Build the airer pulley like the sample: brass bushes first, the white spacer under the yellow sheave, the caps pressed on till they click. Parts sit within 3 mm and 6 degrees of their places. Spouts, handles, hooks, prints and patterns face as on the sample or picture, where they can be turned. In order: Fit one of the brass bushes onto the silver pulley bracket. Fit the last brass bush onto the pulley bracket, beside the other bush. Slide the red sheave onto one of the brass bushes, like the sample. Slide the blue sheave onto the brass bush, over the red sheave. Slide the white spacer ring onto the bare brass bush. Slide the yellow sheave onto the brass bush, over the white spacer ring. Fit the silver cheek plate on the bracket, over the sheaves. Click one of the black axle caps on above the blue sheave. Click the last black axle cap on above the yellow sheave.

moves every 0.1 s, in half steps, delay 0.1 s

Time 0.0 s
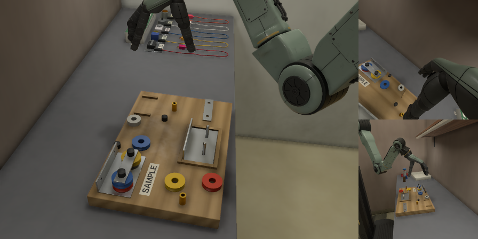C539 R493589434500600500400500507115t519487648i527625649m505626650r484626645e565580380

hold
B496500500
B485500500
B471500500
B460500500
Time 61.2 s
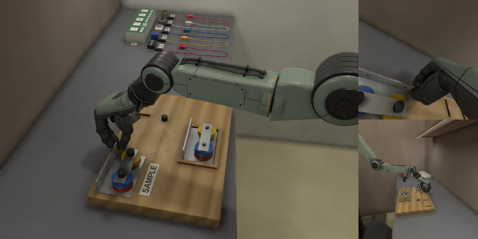C539 R464645408500600500411500546011t519540649i531570650m508570650r487549580e572574365

Rr500500496
R500494500t501509497r500500497
R502484499500502500500t501510497i499495498m500496499r500500497
R504466499500508500500i499494498r500500497
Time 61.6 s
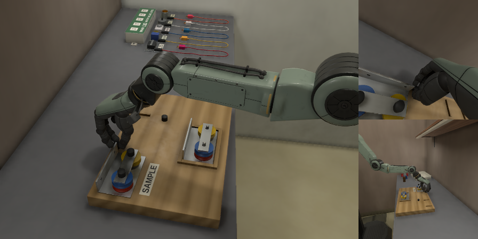C539 R465645407500600500411500546009t519541648i531570650m508569649r487549575e572574365

R514450498500514500500r500501497
R536446496500518500500
R557448493500520500500r500501497
R576456490499522498500
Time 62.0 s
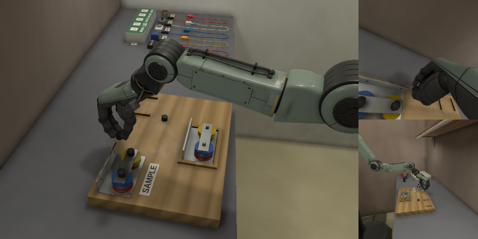C539 R468635407500600500416500554009t519541648i531569650m508569650r487550571e576577362

R593468489499526498500r500501497
R603480488500528497500
R607490487500526497500
R607496487500526497500
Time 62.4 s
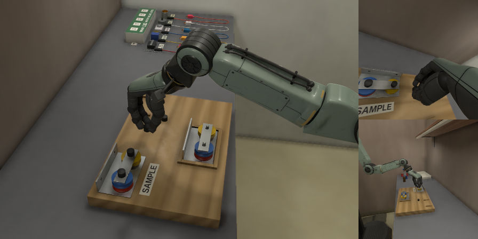C539 R488627405499600500428500569009t519541648i531569650m508569650r487551568e592584356

R607500487500528497500
R596502489499528498500
R582502491499526498500
R561502495500522497500
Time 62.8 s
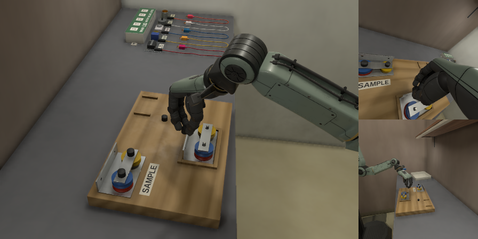C539 R510626402499600500443500582009t519541648i531569650m508569650r487551568e610588349

R541502496500518497500
R521502497500512497500
hold
hold
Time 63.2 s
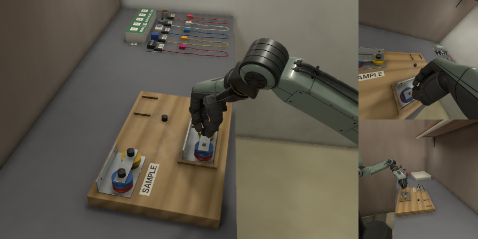C539 R520627401500600500455500589009t519541648i531569650m508569650r487551568e616589346

R500502500
R500514500500500497500
R498526501502500496500
R498526501
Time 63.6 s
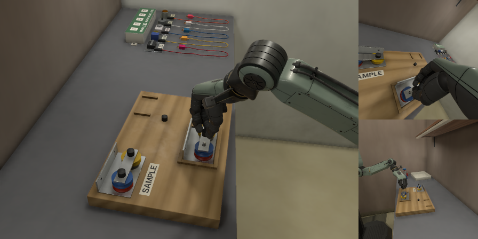C539 R521628401501600500455500590009t519541648i531569650m508569650r487551568e616589346

R499522498
R502518499
R500512500
R500508500
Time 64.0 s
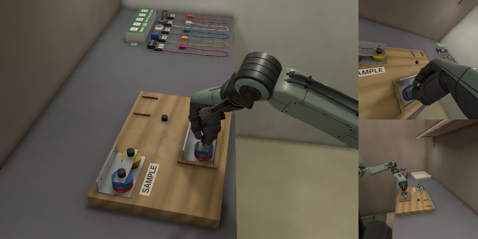C539 R520633401502600501455500590009t519541648i531569650m508569650r487551568e616589346

R500506500
R500504500
hold
hold
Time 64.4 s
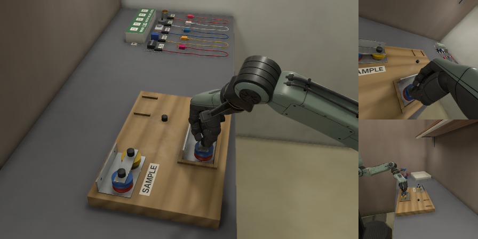C539 R520635401502600501455500590009t519541648i531569650m508569650r487551568e617589346

R500502500t500512496i499493497m500494497r500501500
R500506500t501521493i498488496m500490495r500500501
R500512500t502527490i497486495m499487494
R500516500t503528489i497486495m499487494
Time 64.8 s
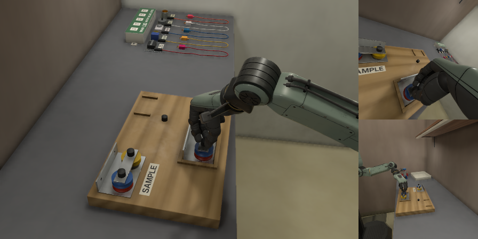C539 R520636401502600501455500589007t519542648i531568649m508568649r487551568e617589346

R502520499r500501499
R502526499t504526490
R500530500
R500534500
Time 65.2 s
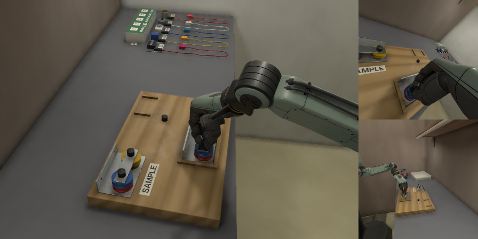C539 R520636401501600502455499590006t518542648i531567649m508567649r487552567e617589346

R502534499t504525491i498489496m500489495
R502532499
R502524499
R500512497
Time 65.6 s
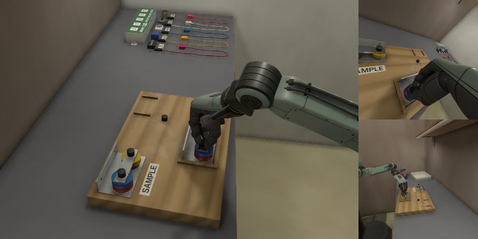C539 R520637401501600502455499590006t518542648i531567649m508567648r487552567e617589346

R499504498t504524491i497490496m499490495
R499496498m499489495
R500492500t504523492
R500492500
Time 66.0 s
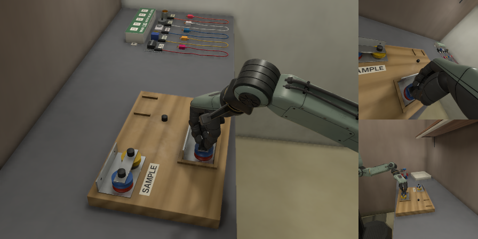C539 R520636401502600501455500589007t518542648i531568650m508568649r487552567e617589346

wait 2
Rt503521493
hold
Rt502516495i499492497m499492496
R500498500t501505498i500497499m500497499
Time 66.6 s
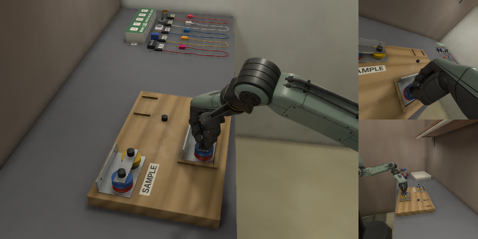C539 R521635401502600501455500589007t518542648i531568650m508568649r487552567e617589346

R500502500t500500499i500501500m500501500
Rt500499500
R500500500i499501500m500501500
Rt501500500i500501500m500501500
R500498500t500498500i500503500m500504500
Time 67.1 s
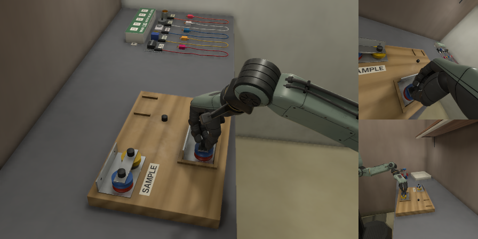C539 R520636401502600501455500589011t518539648i531570650m508569650r487552567e617589346

R500490500t500494500i500508500m500510500r500498503
R498480501t501490500i500511500m500513500r500497507
R492468509t501489500i500512500m500512500r500497508
R483464523t501491500i500509500m500508500r500499507
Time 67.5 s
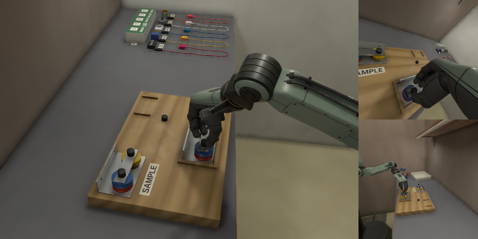C539 R520632402502600501455500589029t519532648i531579650m508581650r487549572e616589346

R465476548t500495500r500500505
R449492573498500501500r500500504
R441498582
R440500583
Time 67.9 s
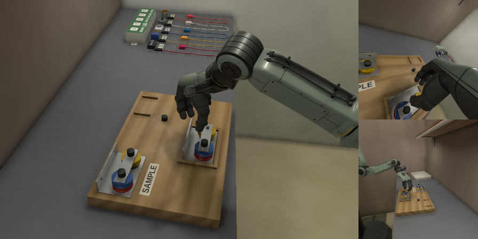C539 R511628414502600500455501589042t519525648i531586650m508586650r487549579e606588351

R441502582
R444506579
R452514567
R464524550501500504500
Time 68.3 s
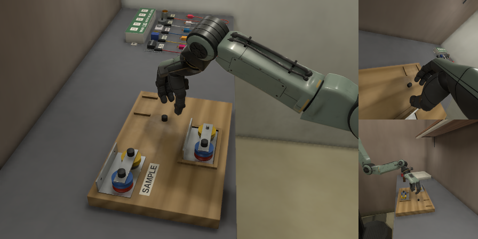C539 R499629431502600500455501589042t519525648i531586650m508587650r487549580e590583362

R479526528
R493522511
R500514503
hold
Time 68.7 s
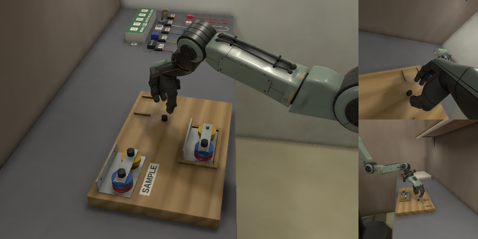C539 R495634437500600500455501589042t519525648i531586650m508587650r487549580e585580367

hold
hold
R499522498t500502500i500498500m500498500
R499542498t500505500i500495500m500495500
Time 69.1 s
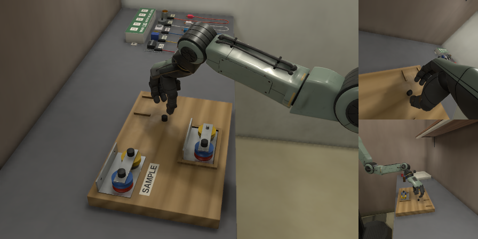C539 R494635437500600500455500589042t519525648i531586650m508587650r487549580e585580367

R499546498t500508500i500492500m500492500
R500536500t500510500i500490500m500490500
R500522500t500510500i500489500m500489500
R500512500t500510500i500495500m500495500
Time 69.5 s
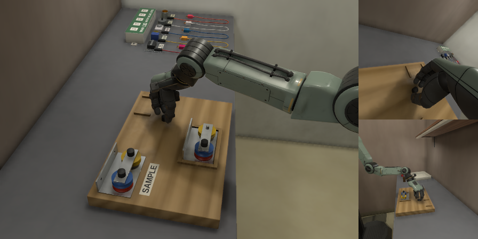C539 R494644437500600500455500589023t519534648i531577650m508577650r487549580e585580367

Rt500504500i500495500m500495500
Rt500503500i500496500m500497500
Rt500500499i500499500m500499500
Rt501505499i499498499m500498499r500500498
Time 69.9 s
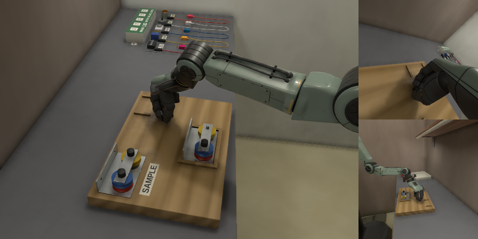C539 R494645437500600500455500589012t519540649i531570650m508571650r487549580e585580367

Rr500500496
R500494500t500506499i499497499m499497499
R502486499t500506498m499496498r500500496
R504472499t500506498i500497499r500500497
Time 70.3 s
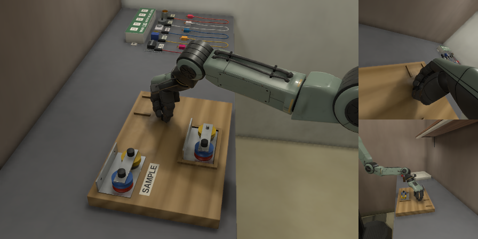C539 R494644437500600500455500589010t520541648i530570650m508571650r487549576e585580367

R507458496t500507498i500496499m500496498r500500497
R524446485m500496499r500501497
R542442472r500501497
R557454462t501508498m500495499r500501497
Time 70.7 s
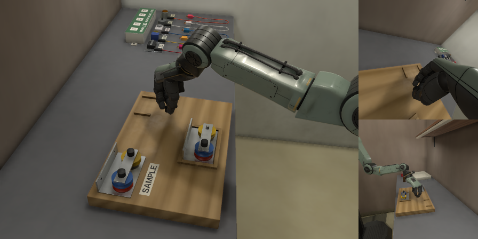C539 R498634435500600500455500589009t519542648i531569650m508571650r487549572e588581365

R567466456t501509498i499496499m500495498r500501497
R572480452t501510497m500494497
R572488452i499495498r500501498
R563494459t501511497r500501499
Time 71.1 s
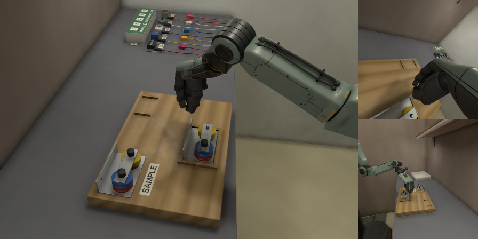C539 R513627425499600500455499589009t520542648i531569650m508570650r487550568e601586357

R551498467
R536500474
R523502483
R510502494t500509497i499496499m500495498
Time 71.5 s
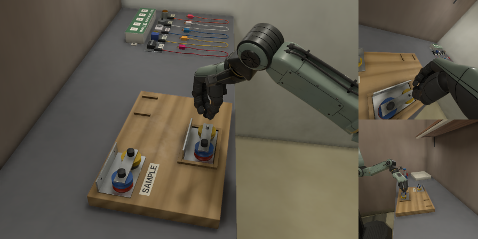C539 R523627418500600500455500589009t519542648i531569649m508570650r487551568e612589350

Rt500507498i499497500m500496499
hold
hold
R499512498499500498500t500506498
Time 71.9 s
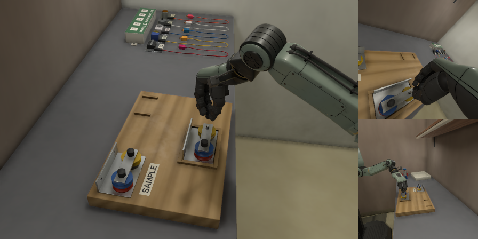C539 R524627418500600500455500589009t519542648i530569650m508571650r487551568e613589349

R499526498497500497500
R499528498t500505499i500498499r500500501
R500522500
R500516500
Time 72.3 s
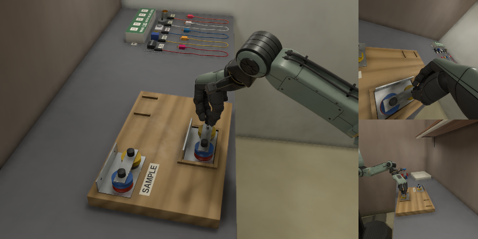C539 R524632418502600499455502589010t519541648i531569650m508570650r487551568e613589349

R500510500r500500501
R502508499
R502508499m500497498
R500506500m500497499r500499501
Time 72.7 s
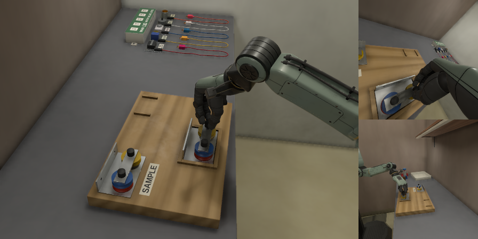C539 R524634418501600499455502589010t519541649i531569650m508570650r487551569e613589349

hold
hold
hold
R500502500t501509498i499497499m499494498r500500501
R500504500t502515495i499494498m499492496
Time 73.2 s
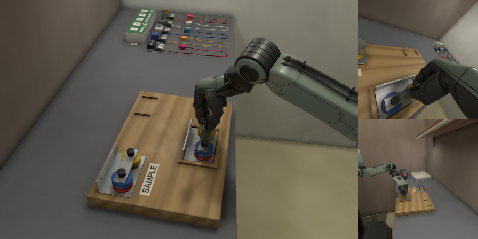C539 R524635418501600499455502589010t519541649i531569650m509571650r487550570e613589349

R500510500t502516495i499493498m499491496r500501499
R500516500r500501498
R500518500r500501497
R502524499t502518494i498493497m500491496
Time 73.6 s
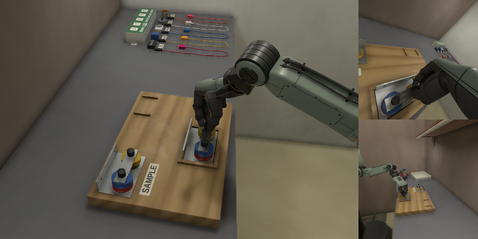C539 R523636418501600499455501589007t519542648i531568650m508570650r487551569e613589349

R502530499t502520493i498492497m500490496
R502534499t502522492i498491496m500489496
R502534499t503524491i498490496
R502532499t503526490i498490496m499488495
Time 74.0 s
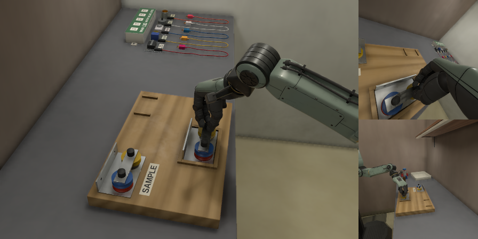C539 R523637418500600500455500589007t519542648i531567649m508569649r487552568e613589349

R500522497
R500510497t503527490i498489496
R502502499m499487495
R502494499
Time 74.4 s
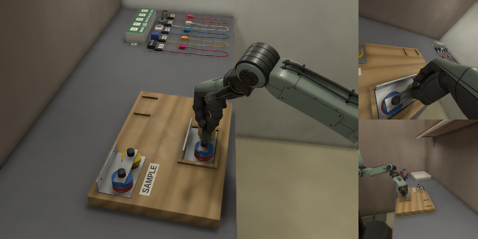C539 R523636418501600499455501590006t519542648i531566649m508569649r487552568e613589349

R502492499t503525490i497490496
R500490500t502521493i497491497m500489495
Rt502520493
hold
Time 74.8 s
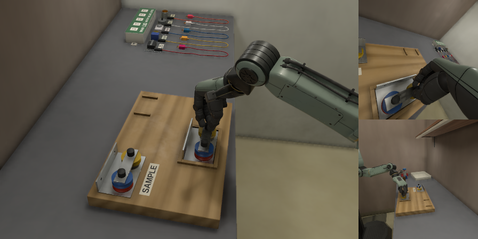C539 R524636417501600499455502589007t520543648i531567649m508569650r487552568e613589349

Rt502519493i498491496m499490495
Rt501518494i498492497m499491496
Rt501513496i499494498m500493497
R500498500t500505499i500498499m501498499
R500502500t501500500i500501500m501500500
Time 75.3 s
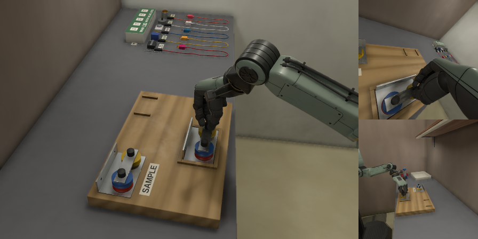C539 R524635418501600499455502589008t520542649i531567650m508569650r487552568e613589349

Rt500500499m500501500
Rt500500499i499501500
Rt500500499m500501500
R502496499t500497500i500503500m500503499
R500490500t500494500i500508499m500507499r500499503
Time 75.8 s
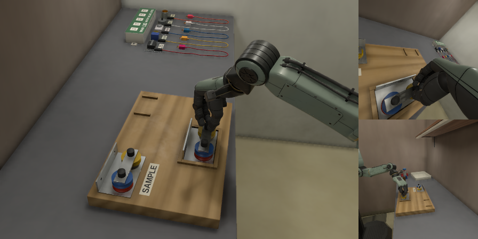C539 R524636418501600499455501589012t520540648i531570650m508572650r487552568e613589349

R500482500t500491500i500512499m500510499r500497507
R500466500t500490500i500512500m500510500r500497508
R500448500t500491501i500510501m500509501r500498507
R500432500r500500505
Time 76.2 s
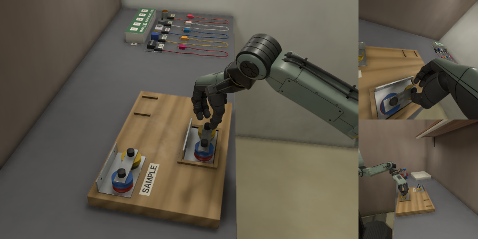C539 R524631418501600499455501589031t520531648i531581649m508582649r487549574e613589349

R500426500t500497500m500503500
R500436500r500500502
R500452500
R500474500r500500501
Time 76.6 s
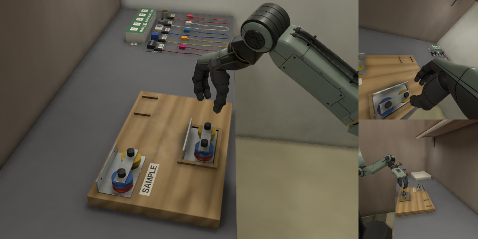C539 R524616418501600499455501589042t520526649i531586650m508587650r487548579e610588351

hold
hold
hold
hold
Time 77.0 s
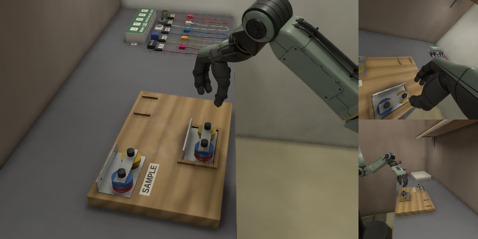C539 R524613418501600499455501589042t520526648i531586650m508587650r487548580e608588352

hold
hold
hold
hold
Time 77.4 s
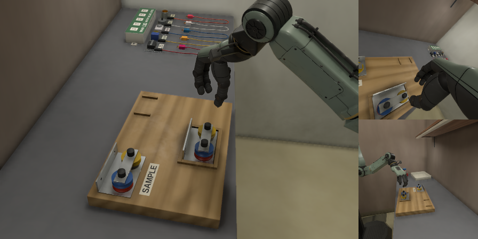C539 R524613418501600499455502589042t520526648i531586650m508587650r487548580e608588352

hold
hold
hold
hold
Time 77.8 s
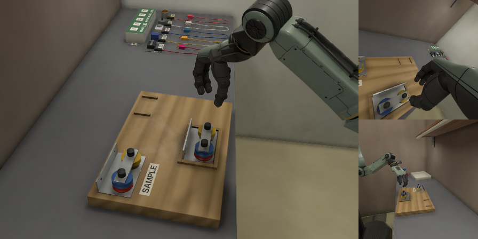C539 R524613418501600499455502589042t520526648i531586650m508587650r487548580e608588352

done
